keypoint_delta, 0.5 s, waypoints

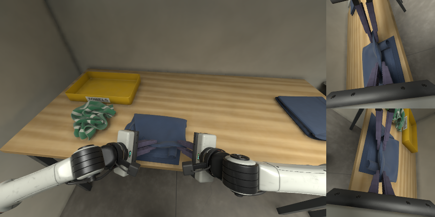R 70 459 257, -33 69 64, 10 -65 76, 10. L -42 468 265, 51 66 55, -10 68 -73, 11. Base. Head 6 45. Camera 1314, 0 70 71, 100 0 0

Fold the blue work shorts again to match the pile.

R500498503498515482503485518 L500497503498512486502484515 B500500500
